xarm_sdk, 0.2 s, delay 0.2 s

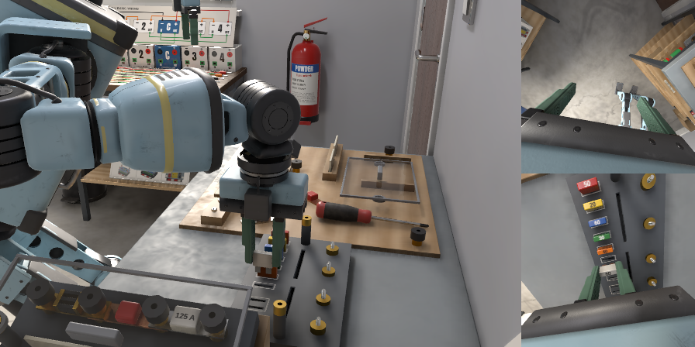R 325 -574 875, -1 0 -100, 85 -53 0, 28. L 418 369 1046, 0 0 -100, 0 -100 0, 110. Base. Camera 128 -1147 1255, 29 87 -39, 95 -32 0
right.set_servo_cartesian([325.2, -574.3, 874.6, -179.7, 0.3, 58.2])
right.set_gripper_position(213)
left.set_servo_cartesian([418.3, 368.9, 1046.1, 180.0, 0.0, 0.1])
left.set_gripper_position(850)
base.move(0.0, 0.0, 0.0)

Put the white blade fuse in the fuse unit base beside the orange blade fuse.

right.set_servo_cartesian([325.7, -573.3, 857.4, -179.9, 0.2, 58.1])
right.set_gripper_position(0)
left.set_servo_cartesian([418.3, 369.1, 1046.1, 180.0, 0.0, 0.1])
